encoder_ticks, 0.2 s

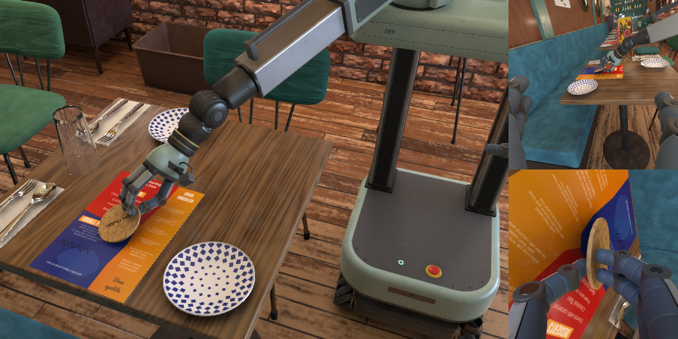R joints 32 71 216 0 -20 0, 724 -583 35, 66 -40 -63, 54 -33 77, 4, tips 0 -12 145, 12 10 146, -12 10 145. L joints 12 75 132 86 -88 -27, 626 41 233, 22 -97 -7, -96 -20 -21, 126, tips 0 75 145, 12 -74 147, -12 -74 147. Torso joints 637. Camera 1268 -106 687, -72 -29 -63, -36 93 -2
2407,2856,216,2051,1817,2044,4,0,-12,145,12,10,146,-12,10,145,2182,2898,132,3031,1048,1740,126,0,75,145,12,-74,147,-12,-74,147,637

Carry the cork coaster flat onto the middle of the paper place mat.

2407,2848,193,2050,1825,2044,21,0,-21,145,12,20,147,-12,21,146,2182,2898,132,3031,1048,1740,126,0,75,145,12,-74,147,-12,-74,147,637
